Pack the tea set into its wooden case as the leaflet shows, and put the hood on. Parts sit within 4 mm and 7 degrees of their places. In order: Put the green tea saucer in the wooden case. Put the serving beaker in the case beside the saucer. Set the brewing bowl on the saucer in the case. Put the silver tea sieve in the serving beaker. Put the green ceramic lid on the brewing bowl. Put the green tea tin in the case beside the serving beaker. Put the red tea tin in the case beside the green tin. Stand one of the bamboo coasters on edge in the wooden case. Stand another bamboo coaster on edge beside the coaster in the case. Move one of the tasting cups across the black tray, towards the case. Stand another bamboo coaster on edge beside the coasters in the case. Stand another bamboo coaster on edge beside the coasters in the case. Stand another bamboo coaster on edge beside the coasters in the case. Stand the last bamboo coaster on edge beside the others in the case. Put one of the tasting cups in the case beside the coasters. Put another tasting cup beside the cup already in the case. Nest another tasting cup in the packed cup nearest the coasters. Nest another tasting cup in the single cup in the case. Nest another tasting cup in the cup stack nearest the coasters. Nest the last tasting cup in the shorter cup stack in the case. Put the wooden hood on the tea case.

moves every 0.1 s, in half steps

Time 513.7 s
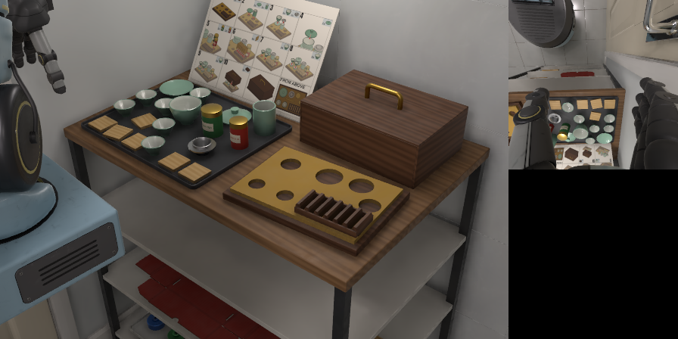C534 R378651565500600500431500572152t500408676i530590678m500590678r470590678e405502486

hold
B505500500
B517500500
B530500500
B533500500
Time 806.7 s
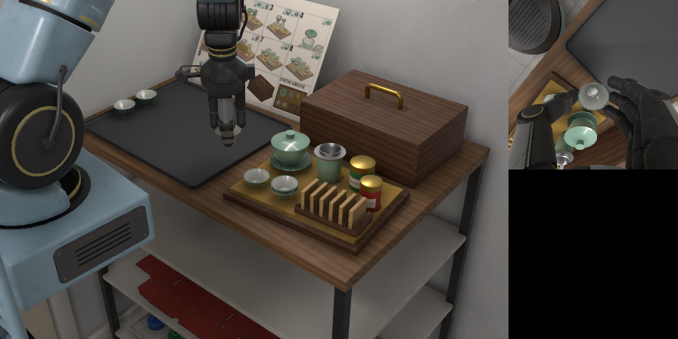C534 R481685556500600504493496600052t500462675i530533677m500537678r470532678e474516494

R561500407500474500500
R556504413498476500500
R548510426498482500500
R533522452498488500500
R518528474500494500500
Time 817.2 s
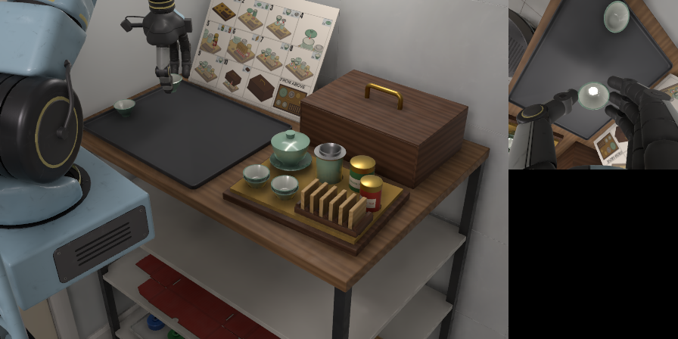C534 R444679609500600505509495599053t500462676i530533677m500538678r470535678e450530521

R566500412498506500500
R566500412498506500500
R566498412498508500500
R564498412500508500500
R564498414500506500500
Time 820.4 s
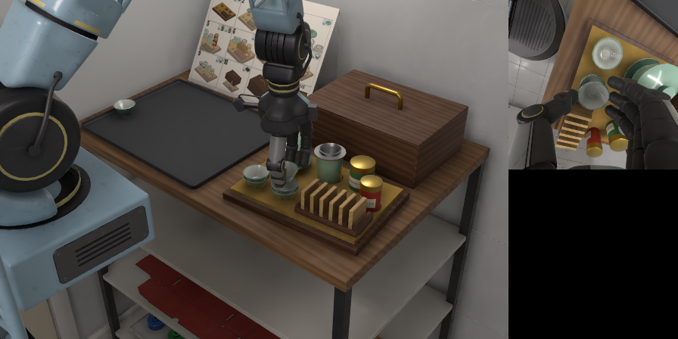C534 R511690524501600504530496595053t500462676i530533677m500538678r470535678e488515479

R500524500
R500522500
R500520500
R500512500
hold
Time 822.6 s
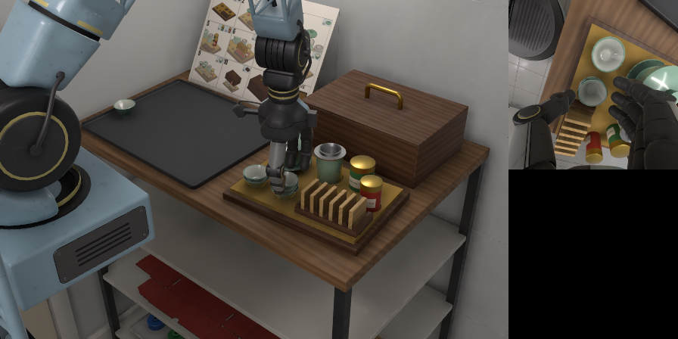C534 R511692524501600504530496595064t500456676i530543678m500543678r470542678e489516481

R502480500
R500488500
hold
hold
hold
R493480509500496500500t500497500i500502500m500501500r500503500
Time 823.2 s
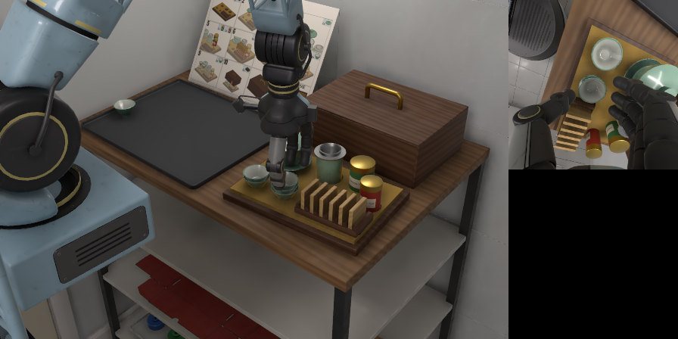C534 R511690524501600504530496595064t500456676i530543678m500543678r470542678e488515479

R479460521500492500500
R456458543500486500500t500498500
R435474562500482500500m500501500r500501500
R427488577500480500500
R423496581500478500500
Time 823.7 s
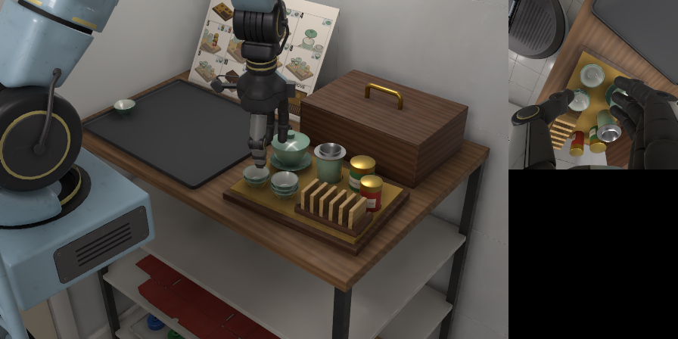C534 R498682536501600504517496598067t500454676i530544678m500544678r470544678e479510482

R423498579500478500500
R425500579500476500500
R423500577500476500500
R423498579502476500500e481516538
R423498577500476502500e483518538
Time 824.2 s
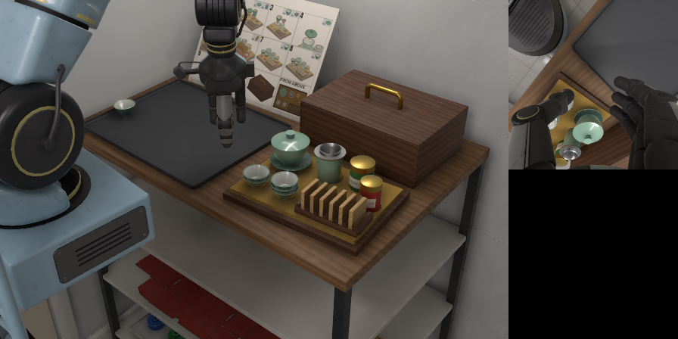C534 R477682556500600504496496600067t500454676i530544678m500544678r470544678e470513494

R425498577500474502500e478520542
R425500579502474500500e474520543
R423500579502474500500
R425498577500474500500
R423498577500474500500
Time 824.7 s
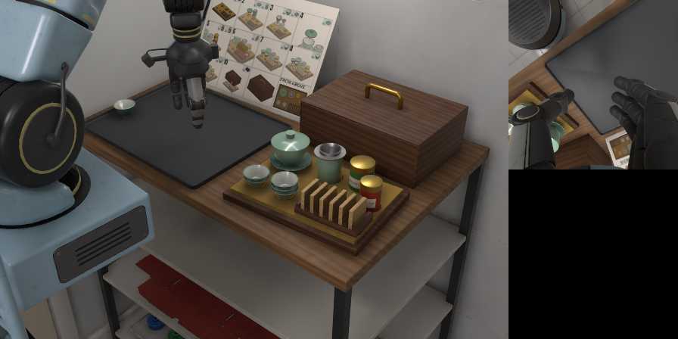C534 R459682575499600504475496597067t500454676i530544678m500544678r470544678e464519505

R423500579502474500500
R423500579502474500500
R425500577502476500500
R423500577502476500500
R423498579502476500500
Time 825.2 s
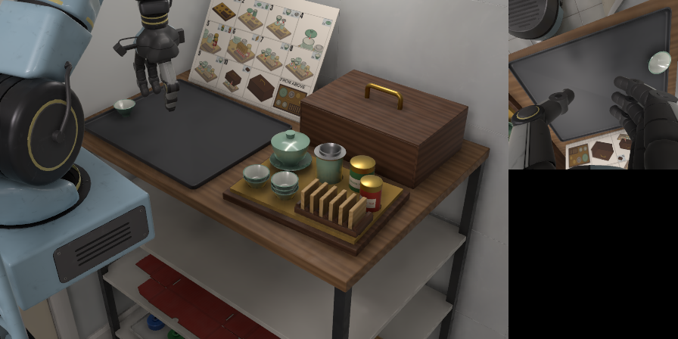C534 R437682597498600503452496587067t500454676i530544678m500544678r470544678e457528517

R423498579500476500500
R425500577500476500500
R423502577502476500500
R425510577502478500500
R428522573502480500500
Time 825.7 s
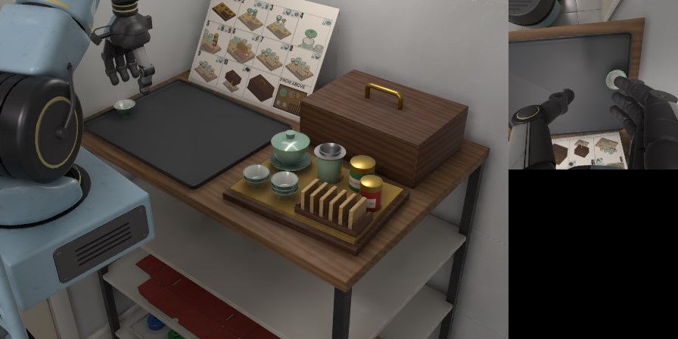C534 R419682615497600502435496576067t500454676i530544678m500544678r470544678e448540529

R442542561502482500500
R458556543502484500500
R477556521502488500500e492552527
R491544509e500534516
R500524502502498500500
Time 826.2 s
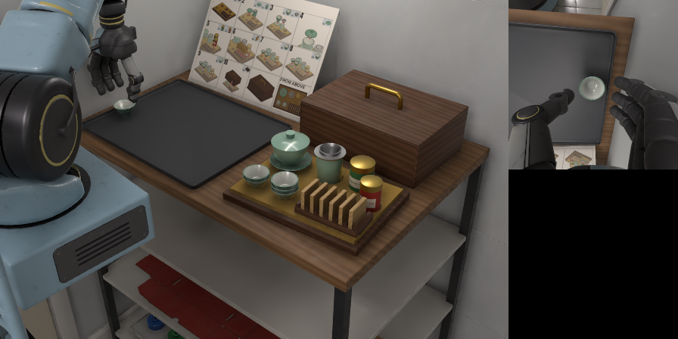C534 R406695626497600502425497566067t500454676i530544678m500544678r470544678e443556538

hold
hold
R502500498
hold
hold
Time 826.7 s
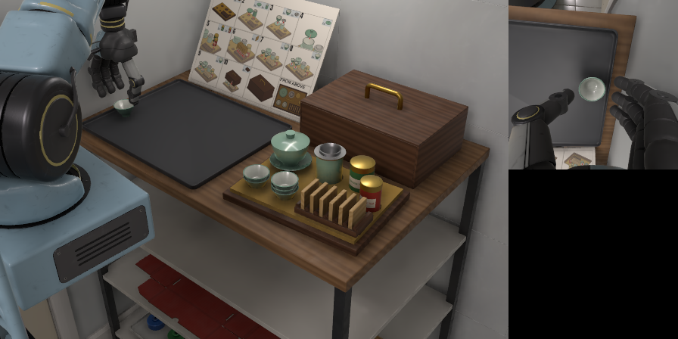C534 R407696626497600502425496566067t500454676i530544678m500544678r470544678e443556539

R502500498
hold
R502498498
hold
hold
hold
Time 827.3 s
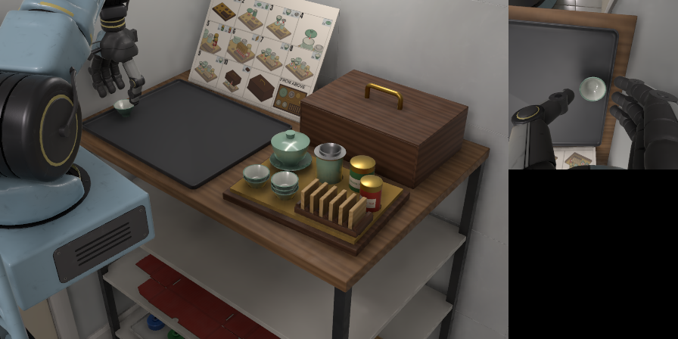C534 R407695626497600502425496566067t500454676i530544678m500544678r470544678e443556538

R500518500
R502534502
R502542502
R500534502
R498520498
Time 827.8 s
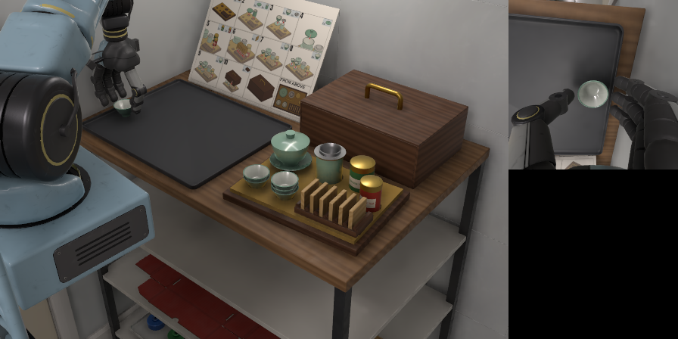C534 R407703627497600502425496566067t500454676i530544678m500544678r470544678e443561541

hold
hold
hold
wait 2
Rt500503500i500496500m500496500r500497500
Rt500507500i500493500m500493500r500493500
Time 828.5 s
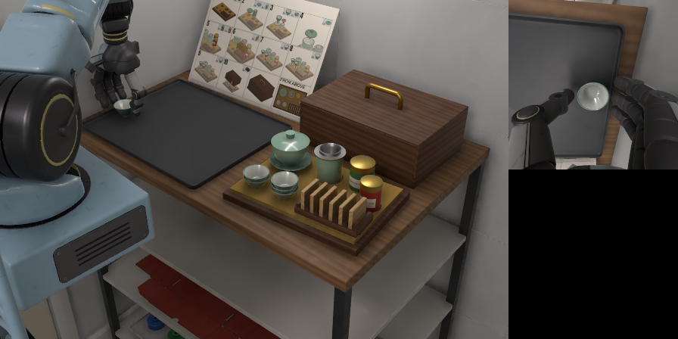C534 R407704627497600502425496566066t500454676i530544678m500544678r470544678e443561541

Rt500510500i500490500m500490500r500490500
Rt500505500i500495500m500495500r500495500
Rt500505500i500495500m500495500r500495500
Rt500502500i500499500m500498500r500501500
Rt500504499i500498499m500496499r500499500
hold
R502488500t500506499i500498500m500495499r500498500
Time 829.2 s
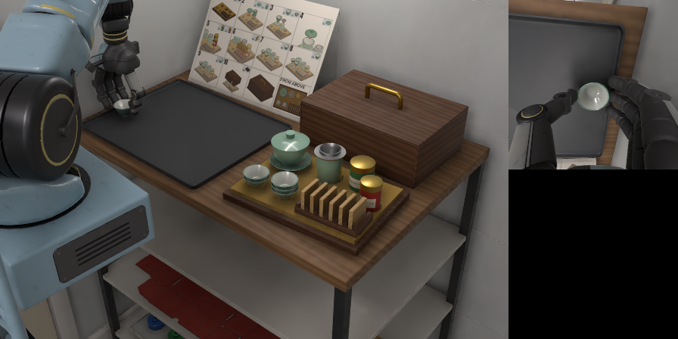C534 R407704627497600502425496566054t500461676i530534678m500538679r470536678e443561541

R502466498500498500500t500505499i500499500
R510440489500494500500
R522422475500488500500i500499500m500494499r500499500
R540422459500486500500
R556438441500484500500
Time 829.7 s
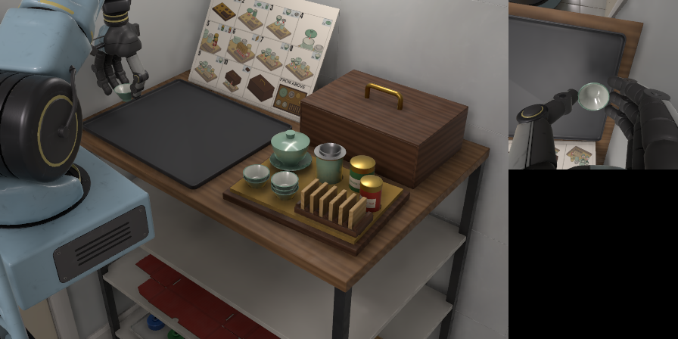C534 R411689622497600503421496561053t500462675i530533678m500538678r470534678e447549534

R566460430500482500500
R573478423498482500500
R575490421498482500500e563462450
R575496421498482500500
R575498421498480500500
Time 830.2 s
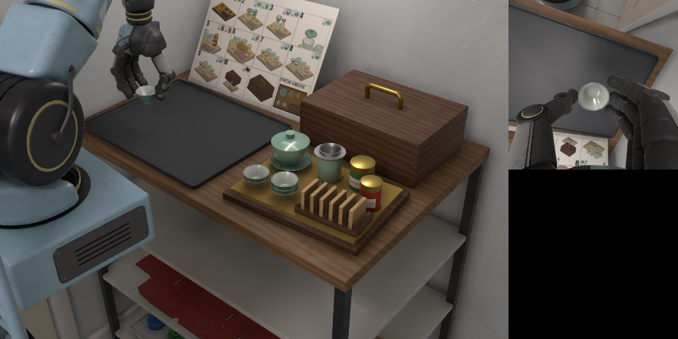C534 R430683603497600503412496547053t500462675i530532678m500538678r470534678e462535521

R573498421498480500500
R573498421498480502500
R573500421498480502500
R575500421498480500500
R575500421498480500500
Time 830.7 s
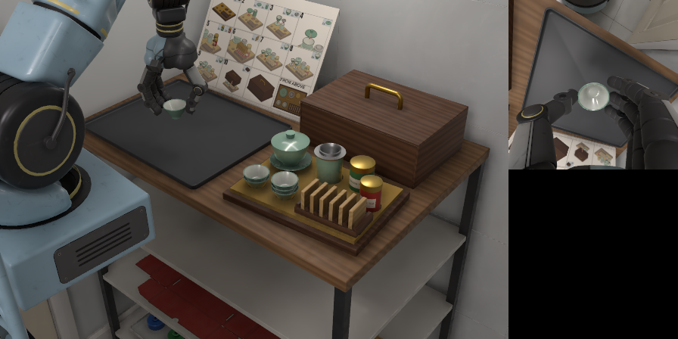C534 R450683583496600502405496529053t500462675i530532678m500538678r470534678e476528507

R573498421500480500500
R575498421500480500500
R573500421498482500500
R573500423498482500500e551488436
R573500423498482500500
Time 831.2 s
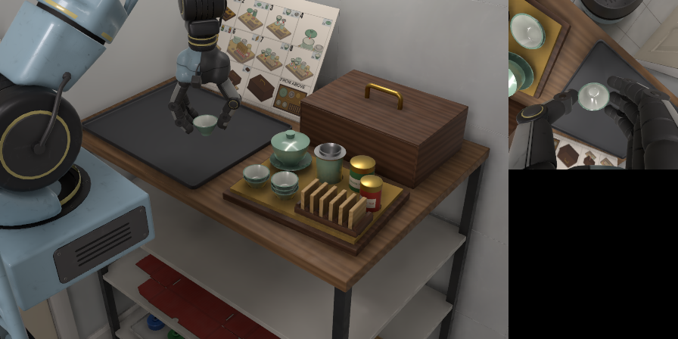C534 R469683563496600501401496512053t500462675i530532678m500538678r470534678e488523491

R573498421500482500500
R573500421500482500500
R573500421498482500500
R570502425498484500500
R563506432500488500500
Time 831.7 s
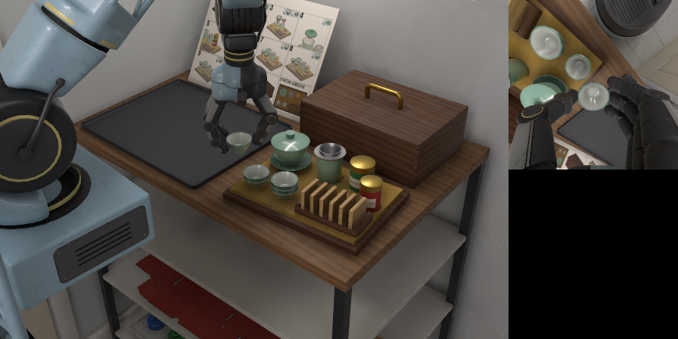C534 R489683542496600500400496496053t500462675i530532678m500538678r470534678e499521473

R549516448500490500500
R528526469
R511526489498498500500
R502512498
R500502498
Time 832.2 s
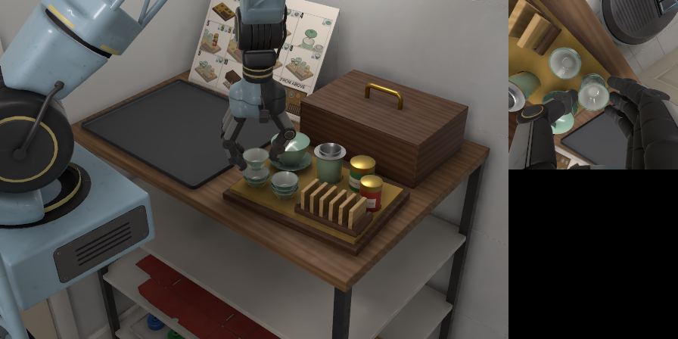C534 R496688535496600500401496491053t500462675i530532678m500538678r470534678e504523469

hold
hold
hold
hold
R498500500
R498500502
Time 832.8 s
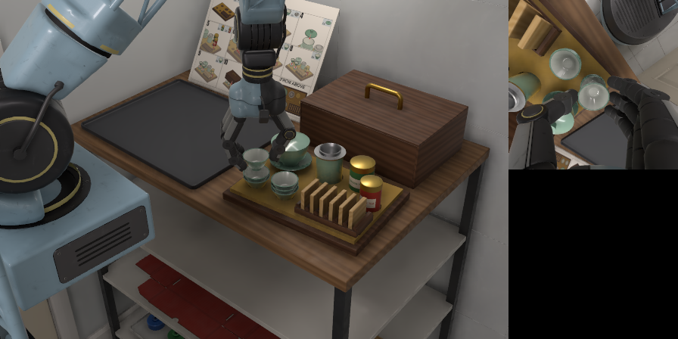C534 R496688535496600500401496491053t500462675i530532678m500538678r470534678e504523469

hold
hold
hold
R500508500
R502518500
R502526500
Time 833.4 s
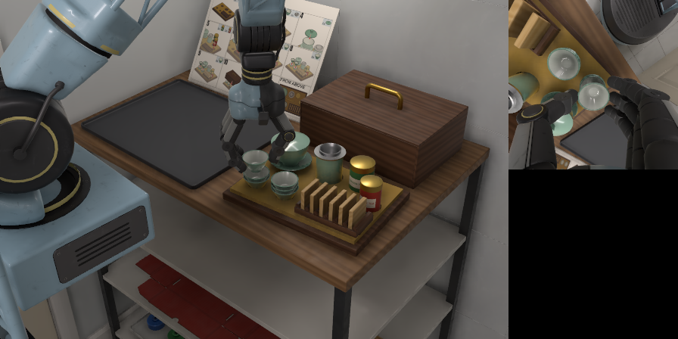C534 R496689535496600500401496491053t500462675i530532678m500538678r470534678e504524470

R500524500
R500522500
R500520500
R500514500
hold
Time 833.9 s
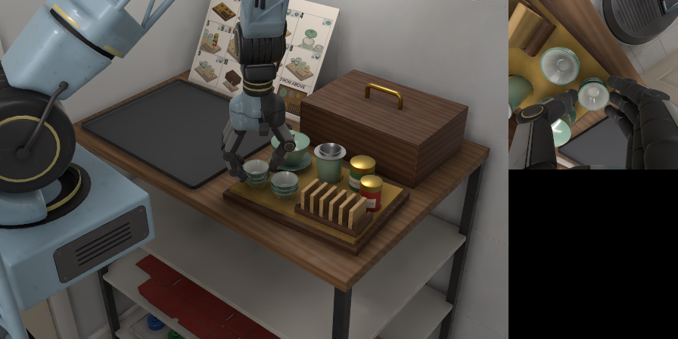C534 R496695535496600500401496491053t500462675i530532678m500538678r470534678e505527474

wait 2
Rt500503500m500495499
Rt500501500m500498500
Rt500499500m500501500
Ri500501500r500501500
Rt500499500i500502500m500501500r500502500
Rt500499500m500501500
Rt500497500i500504500m500503500r500504500
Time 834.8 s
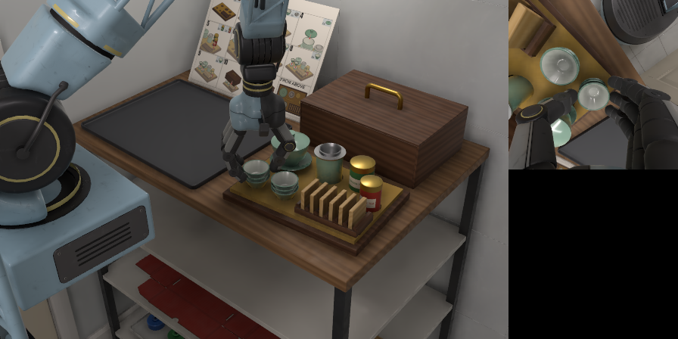C534 R496695535496600500401496491056t500460676i530534678m500540679r470535678e505527474

Rt500494500i500508500m500505500r500507500
Ri500508500
Rt500497500m500501499
Rr500502500
hold
R498496500
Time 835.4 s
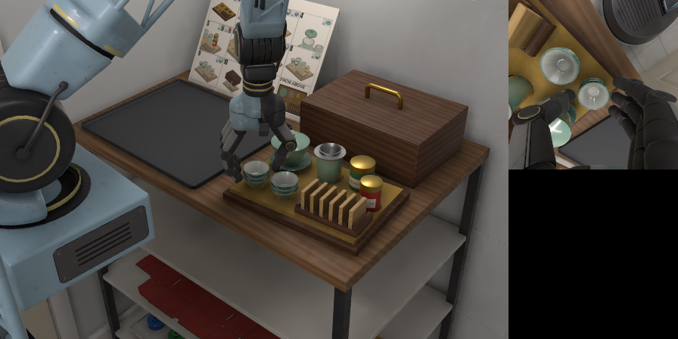C534 R496695535496600500401496491064t500456676i530542678m500543678r470542678e505527474

R498486500
R500476500
R500474498
R500480500
R500488500
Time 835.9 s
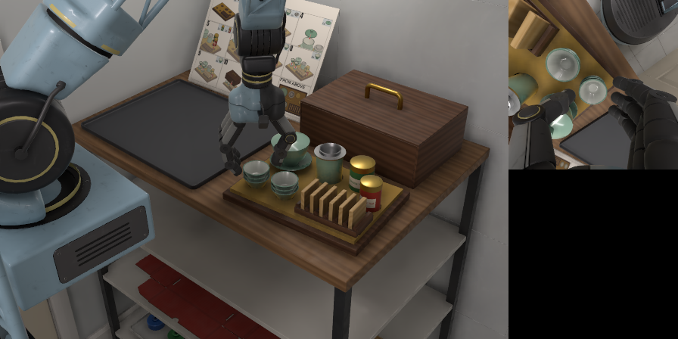C534 R496690535496600500400496491064t500456676i530542678m500543678r470542678e504524471

R500496500
hold
hold
R500490500500510500500t500502500i500499500m500499500r500498500
R502480498500522500500t500505500i500495500m500495500r500495500
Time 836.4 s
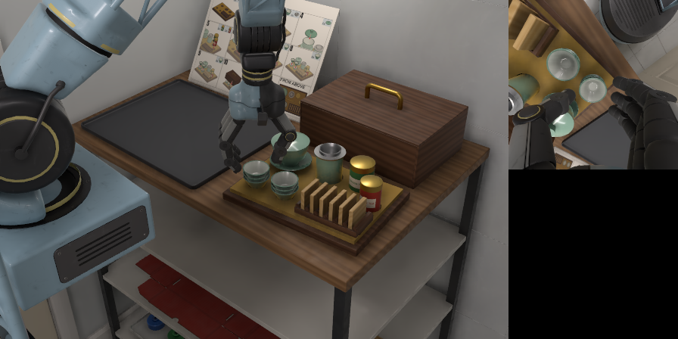C534 R496688535496600500400496496063t500456676i530542678m500542678r470541678e503523470

R506472497500532500500
R511474495500536500500m500495500
R517476494500538500500t500503500i500499500m500499500
R519478492500540500500t500501500i500499500m500499500
R521482491500540500500t500502500r500499500
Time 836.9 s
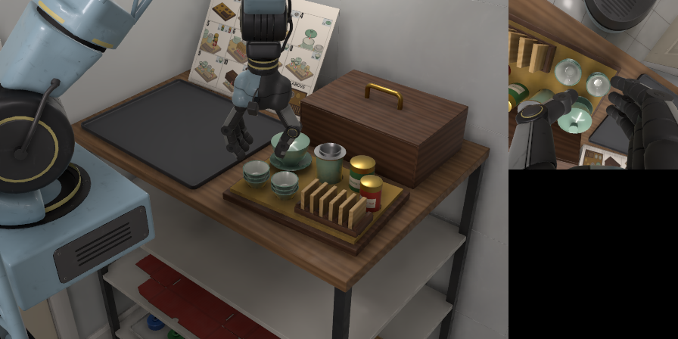C534 R499682534496600502404496529054t500461676i530538678m500538678r470537678e499517468

R521486491500538500500t500501500
R523490491500538500500t500501500
R525492491500538500500t500499500e497492490
R524494489500538500500
R524496489500538500500
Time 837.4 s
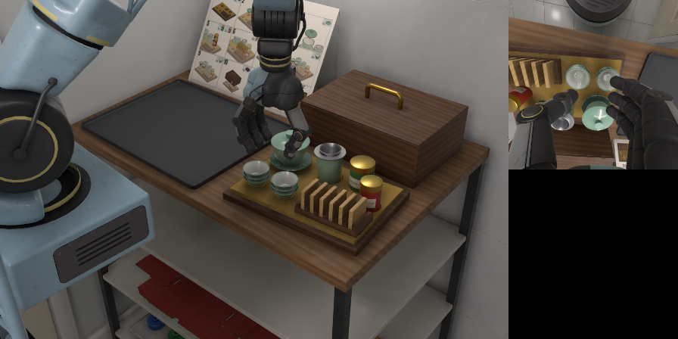C534 R505680532497600503418496558054t500461676i530537678m500538678r470537678e497515465

R523496491500538500500
R523498493500538500500
R523498491500540500500
R523498491500540500500
R523498491500538500500
